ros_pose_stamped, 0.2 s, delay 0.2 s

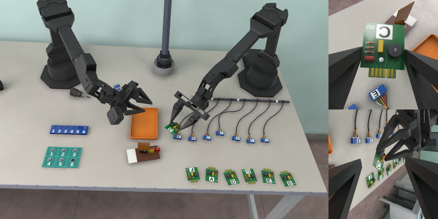R 408 -74 183, -8 84 -54, -3 54 84, 46. L 426 43 111, 53 -57 -62, -69 -72 6, 44. Camera 1088 -57 967, -65 5 -76, 0 100 6
right_pose: {position: {x: 0.4079, y: -0.0743, z: 0.1835}, orientation: {x: 0.033, y: -0.876, z: -0.480, w: 0.027}}
right_gripper: {position: 0.0460}
left_pose: {position: {x: 0.4258, y: 0.0433, z: 0.1107}, orientation: {x: 0.841, y: -0.324, z: 0.391, w: 0.189}}
left_gripper: {position: 0.0438}

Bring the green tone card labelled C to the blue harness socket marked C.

right_pose: {position: {x: 0.4104, y: -0.0540, z: 0.1837}, orientation: {x: 0.059, y: -0.876, z: -0.479, w: 0.013}}
left_pose: {position: {x: 0.4082, y: 0.0541, z: 0.1154}, orientation: {x: 0.826, y: -0.335, z: 0.403, w: 0.208}}
left_gripper: {position: 0.0391}
